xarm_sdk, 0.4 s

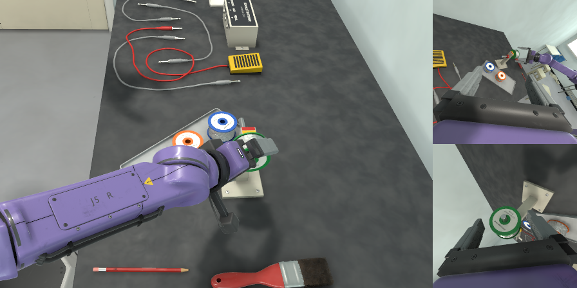R 705 6 148, 52 65 -55, -66 -10 -74, 94. L 461 353 328, 70 -57 -43, -42 -82 40, 94. Camera 637 -466 705, 1 67 -74, 100 5 6
right.set_servo_cartesian([705.1, 6.1, 147.8, -126.4, 22.3, -54.5])
right.set_gripper_position(850)
left.set_servo_cartesian([460.7, 352.8, 327.8, 137.3, -54.0, 9.8])
left.set_gripper_position(850)

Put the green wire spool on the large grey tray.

right.set_servo_cartesian([716.1, 19.3, 136.6, -126.2, 22.3, -54.5])
left.set_servo_cartesian([460.4, 352.3, 328.1, 137.3, -54.0, 9.8])
